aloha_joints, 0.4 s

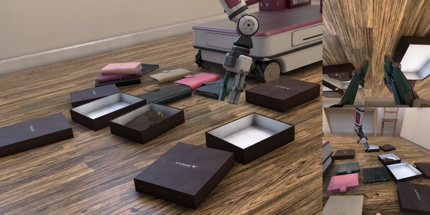R joints -35 99 31 76 61 -46 -43, 737 423 95, 43 2 -90, -6 100 0, 40. Torso joints 11. Camera 1501 1328 522, -45 -82 -35, -85 52 -12
[-0.606, 1.729, 0.549, 1.334, 1.058, -0.802, -0.744, 0.33, 0.011]

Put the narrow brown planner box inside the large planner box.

[-0.700, 1.786, 0.601, 1.101, 1.231, -0.796, -0.929, 0.33, 0.011]
